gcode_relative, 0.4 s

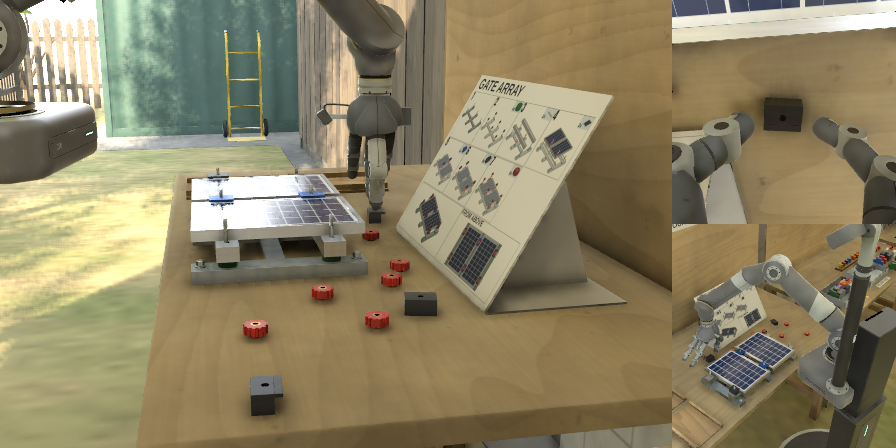R 602 322 55, 0 0 -100, -7 100 0, 51, tips 0 -38 176, 30 124 157, 0 36 179, -30 125 157. Base. Camera 555 -1069 348, -2 97 -25, 100 1 -1

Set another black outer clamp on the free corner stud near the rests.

G91 G1 X-0.6 Y0.0 Z-23.4 A0.4 B-0.2 C0.0 S52.3
